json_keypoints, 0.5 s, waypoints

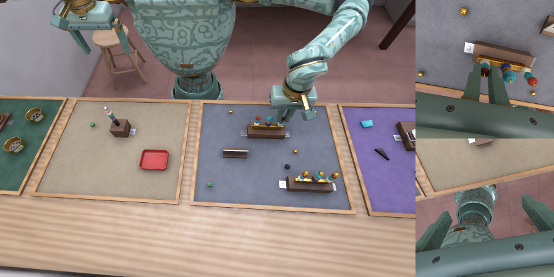R 373 -175 258, 0 0 -100, 0 -100 0, 110. L 487 349 100, -1 0 -100, -1 -100 0, 13. Base. Camera 881 167 657, -49 -7 -87, -6 100 -5
{"right": {"points": [373.0, -175.1, 378.5, 372.9, -110.1, 258.4, 372.9, -240.1, 258.5]}, "left": {"points": [488.4, 348.9, 219.6, 487.3, 333.1, 99.5, 487.6, 365.8, 99.7]}, "base": [0.0, 0.0, 0.000]}

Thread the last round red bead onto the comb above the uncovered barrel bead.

{"right": {"points": [372.8, -175.3, 378.5, 372.7, -110.3, 258.5, 372.7, -240.3, 258.5]}, "left": {"points": [488.9, 348.9, 219.2, 487.7, 322.0, 99.1, 488.1, 376.9, 99.3]}, "base": [0.1, -0.2, 0.000]}
